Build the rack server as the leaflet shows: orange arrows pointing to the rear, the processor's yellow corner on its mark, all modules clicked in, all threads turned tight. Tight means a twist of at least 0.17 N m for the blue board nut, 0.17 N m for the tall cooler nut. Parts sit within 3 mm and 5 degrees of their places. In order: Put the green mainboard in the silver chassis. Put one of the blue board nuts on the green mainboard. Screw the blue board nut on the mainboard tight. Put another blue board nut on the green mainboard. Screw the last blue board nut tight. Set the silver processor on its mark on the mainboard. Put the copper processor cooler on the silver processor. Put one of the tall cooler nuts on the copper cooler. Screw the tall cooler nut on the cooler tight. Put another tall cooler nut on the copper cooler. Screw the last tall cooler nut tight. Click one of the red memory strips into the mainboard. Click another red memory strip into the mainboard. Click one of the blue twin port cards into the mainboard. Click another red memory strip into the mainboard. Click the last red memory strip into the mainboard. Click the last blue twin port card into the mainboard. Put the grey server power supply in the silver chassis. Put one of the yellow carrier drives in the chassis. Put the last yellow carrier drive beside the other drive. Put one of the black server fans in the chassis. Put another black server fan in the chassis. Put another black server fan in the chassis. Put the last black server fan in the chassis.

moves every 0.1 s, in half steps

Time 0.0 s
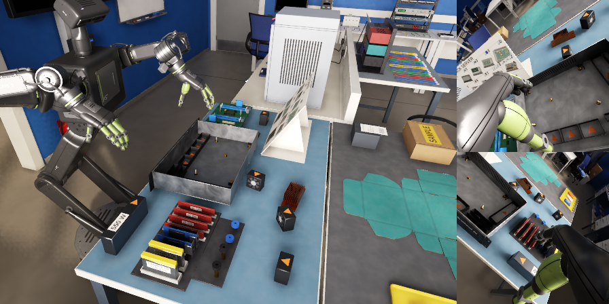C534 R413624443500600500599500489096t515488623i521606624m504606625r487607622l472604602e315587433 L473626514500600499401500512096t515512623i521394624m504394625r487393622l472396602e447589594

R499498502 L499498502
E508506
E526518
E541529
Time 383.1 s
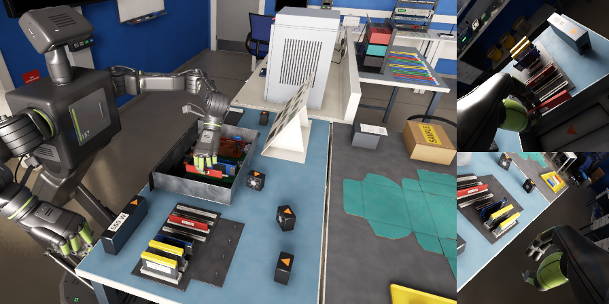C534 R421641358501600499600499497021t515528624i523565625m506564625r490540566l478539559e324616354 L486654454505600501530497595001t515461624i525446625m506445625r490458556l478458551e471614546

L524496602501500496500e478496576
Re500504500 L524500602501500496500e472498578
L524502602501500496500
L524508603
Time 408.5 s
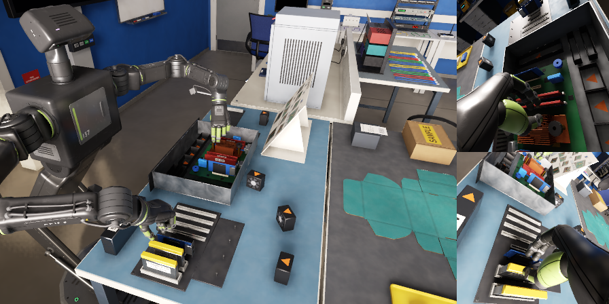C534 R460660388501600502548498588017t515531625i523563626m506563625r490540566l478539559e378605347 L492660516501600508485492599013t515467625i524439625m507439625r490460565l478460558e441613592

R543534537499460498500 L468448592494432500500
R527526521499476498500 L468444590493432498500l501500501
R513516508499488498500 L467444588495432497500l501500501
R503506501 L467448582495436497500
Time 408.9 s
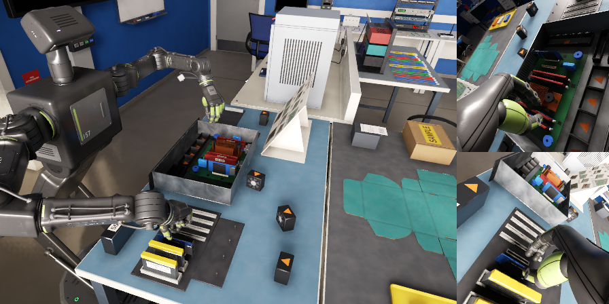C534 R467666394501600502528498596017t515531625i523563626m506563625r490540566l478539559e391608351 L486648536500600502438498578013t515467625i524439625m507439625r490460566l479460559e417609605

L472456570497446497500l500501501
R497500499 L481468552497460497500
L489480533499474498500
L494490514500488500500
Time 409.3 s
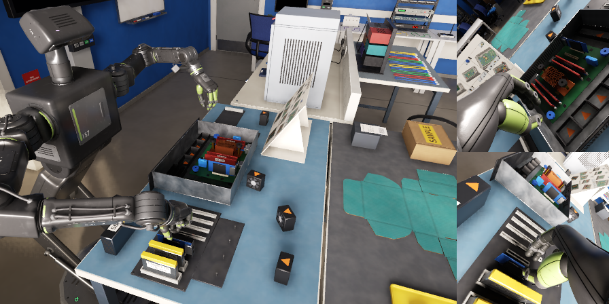C534 R467667394501600502528498596017t515531625i523563626m506563625r490540566l478539559e391608351 L481641548502600500416502555013t515467625i524439625m507439625r490460566l478461560e402608608

hold
hold
hold
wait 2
R497498497 L497496497
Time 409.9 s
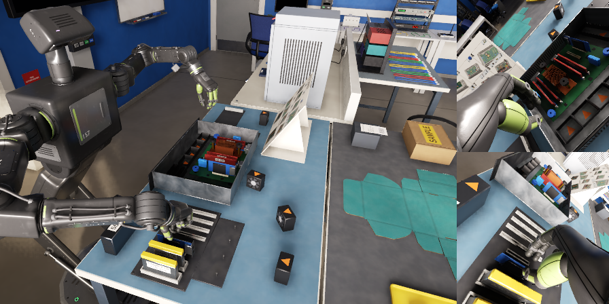C534 R467667394501600502528498596017t515531625i523563626m506563625r490540566l478539559e391608351 L481641548502600500416502554013t515467625i524439625m507439625r490460566l478461560e402608608

hold
hold
R497498499
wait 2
R498502501
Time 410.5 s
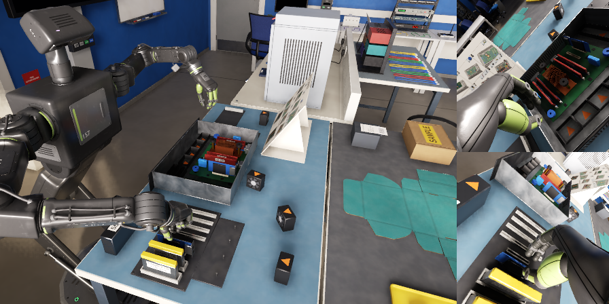C534 R467667393501600502528498596017t515531625i523563626m506563625r490540566l478539559e391608351 L481641548502600500416502554013t515467625i524439625m507439625r490460566l478461560e402608608

R498508501
R497518499
R497524499
R497526499
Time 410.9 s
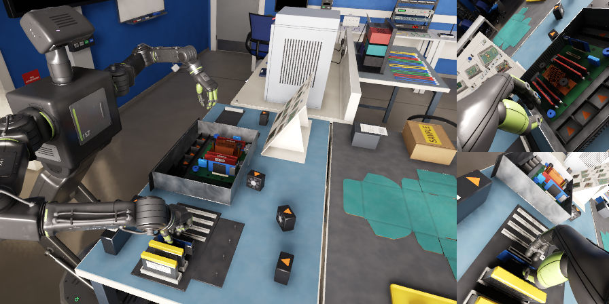C534 R467671393501600502528498596017t515531625i523563626m506563625r490540566l478539559e391610351 L481641548502600500416502554013t515467625i524439625m507439625r490460566l478461560e402608608

R497526499
R497520499
R498512501
R498504501
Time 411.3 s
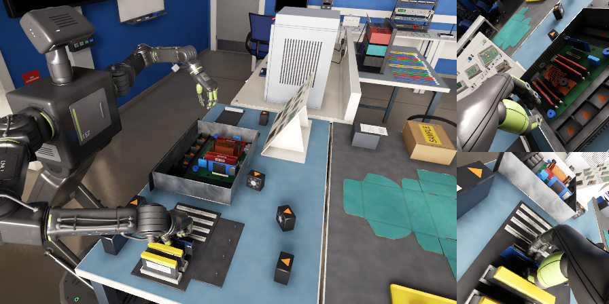C534 R467675393501600502528498596017t515531625i523563626m506563625r490540566l478539559e392612351 L481641548502600500416502554013t515467625i524439625m507439625r490460566l478461560e402608608

hold
hold
Rt500506500i500494500m500495500
hold
R497498499t500506500i500494500m500495500
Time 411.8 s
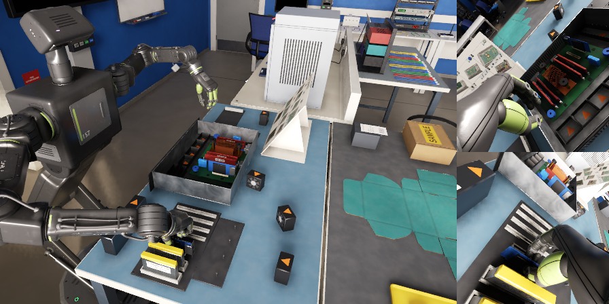C534 R467675393501600502528498596010t515535625i524559626m506560625r490540566l478539559e392612351 L481641548502600500416502554013t515467625i524439625m507439625r490460566l478461560e402608608

Rt500506500i500493500m500495500
Rt500501499i500499499m500495500
Rt501505498i500496498m500499499
Rt502512496i499495498m500497498r500500498l501500499
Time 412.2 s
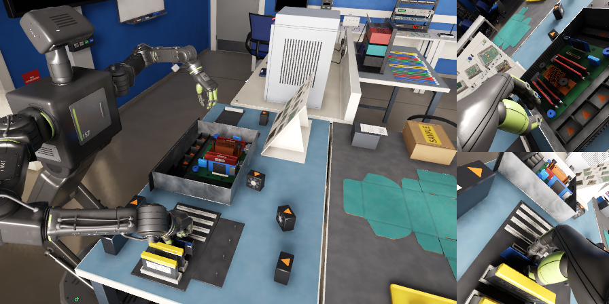C534 R467675393501600502528498596007t515534625i524557626m506557626r490540566l478539559e392612351 L481641548502600500416502554013t515467625i524439625m507439625r490460566l478461560e402608608

Rt502519493i498492497m500495496r500500497l501500497
Rt502520493i498490497m500493497
Ri498490496m499492496r500500497
Rr500500497l501500498
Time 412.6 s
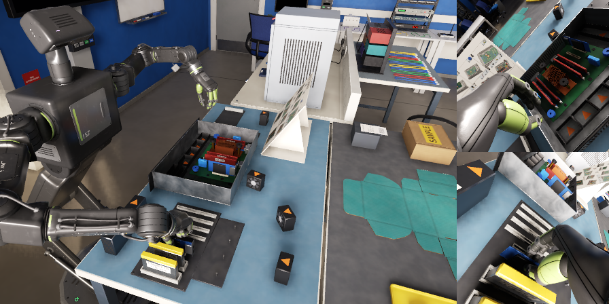C534 R467676393501600502528498596005t515537624i524557626m506557625r490540562l479539557e392612351 L481641548502600500416502554013t515467625i524439625m507439625r490460566l478461560e402608608

Rl501501498
R497496499r500500497l500501498
R497492499l500500498
R497478499r500501497l500500498
R498462501e497482497
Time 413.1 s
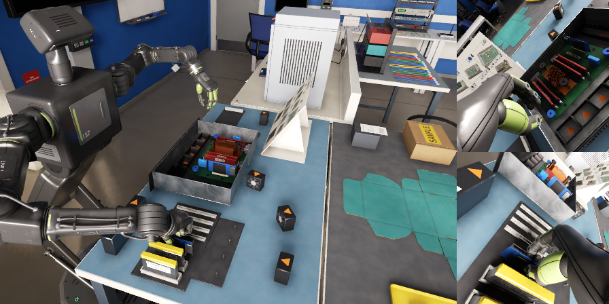C534 R467674393501600502528498596005t515537624i524556626m506557625r490540559l479540553e391612351 L481641548502600500416501554013t515467625i524439625m507439625r490460566l478461560e402608608

R498444501r500501498l500501498e497472499 Le501506502
R498426501e496466499 L496498501
R499422504r500501498
R501430510
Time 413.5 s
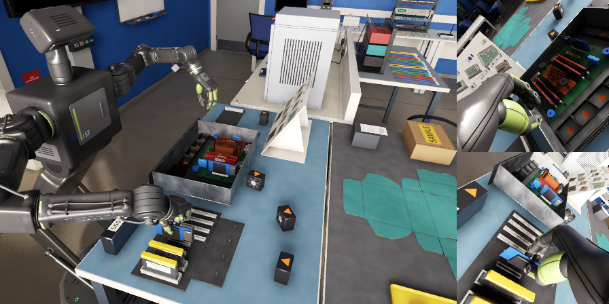C534 R467660393502600502528498596005t514537624i524556626m506557625r490541557l478541552e391605351 L481641548502600500416502554013t515467625i524439625m507439625r490460566l478461560e402609608

R507448527
R516470550r499502499l500501499
R524484570499500498500e535486518
R530490587e546484525
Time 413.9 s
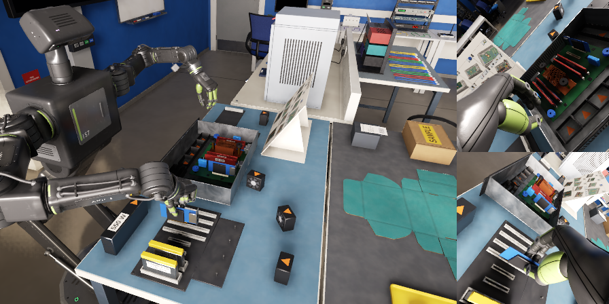C534 R470652403502600501528498596005t514537624i524556626m506557625r490543556l478542551e396602354 L481641548502600500416502554013t515467625i524439625m507439625r490460566l478461560e402609608

R531490597499500496500e554482533
R534490600e556486537
R531490599501500496500e557484543
R531490599501500496500
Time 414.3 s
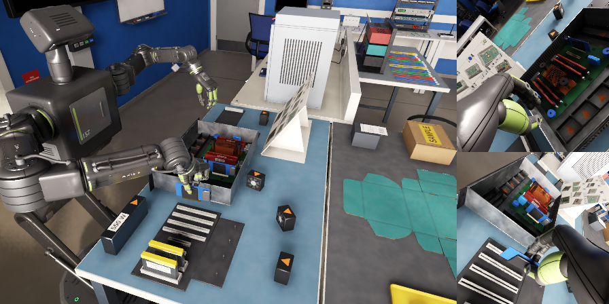C534 R478651425504600501528498596005t514537624i524556626m506557625r490543555l478542551e408598362 L481641548502600500416502554013t515467625i524439625m507439625r490460566l478461560e402609608

R533490597499500496500
R533490597499500496500
R533492597499500496500e554484565
R533492597501502496500e551486568
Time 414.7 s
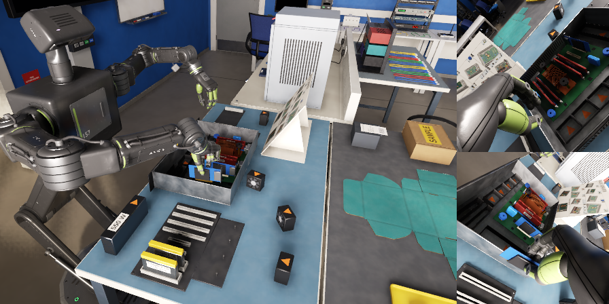C534 R486650447505600499528499596005t514537624i524556626m506557625r490543555l478542551e421595375 L481641548502600500416501554013t515467625i524439625m507439625r490460566l478461560e402609608

R531494597500502494500e548488573
R531498597e546492580
R533498597499500496500
R533498597499500496500
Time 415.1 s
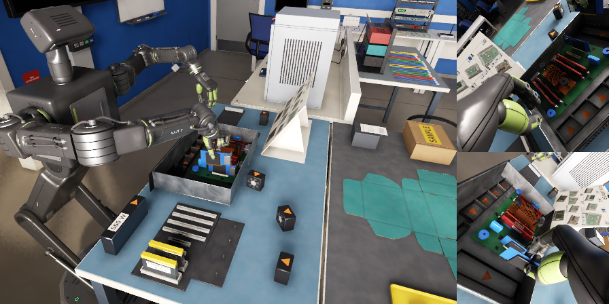C534 R493649469508600499528499596005t514537624i524556626m506557625r490543555l478542551e432594393 L481641548502600500416502554013t515467625i524439625m507439625r490460566l478461560e402609608

R529502593499500496500
R527506586501500496500
R521510567501500496500e522530569
R514516544e515540548
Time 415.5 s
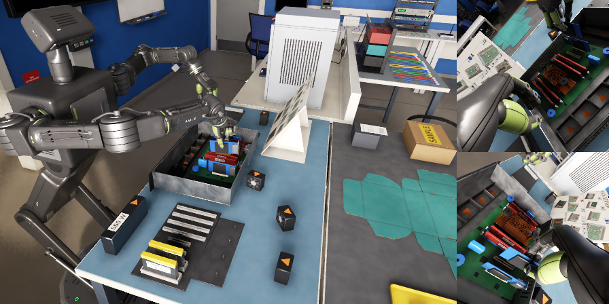C534 R500651487510600498528499596005t514537624i524556626m506557625r490543555l478542551e438598411 L481641549502600500416502554013t515467625i524439625m507439625r490460566l478461560e402609608

R507526523e509538529
R500538506e506540511
R496546501499500498500e503546503
R497552497e503542503
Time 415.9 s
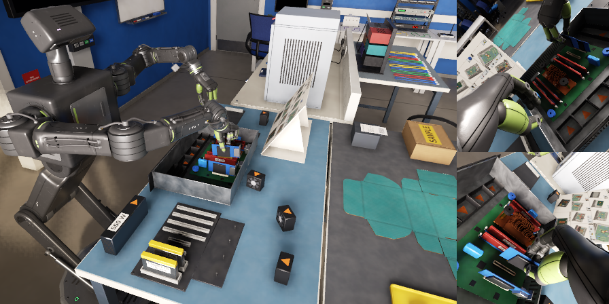C534 R501659491510599498529499596005t514537624i524556626m506557625r490543555l478542551e439607414 L481641548502600500416502554013t515467625i524439625m507439625r490460566l478461560e402609608

R497546499 L497498499
R497532499
R496518499
hold
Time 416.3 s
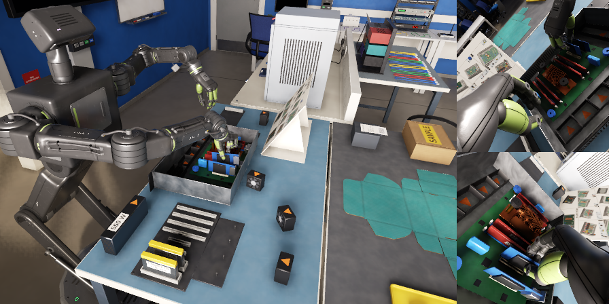C534 R501667491511599498528499596005t514537624i524556626m506557625r490543555l478542551e439612414 L481641548502600500416502554013t515467625i524439625m507439625r490460566l478461560e402609608

hold
Rt503518493i497489496
hold
R497498499
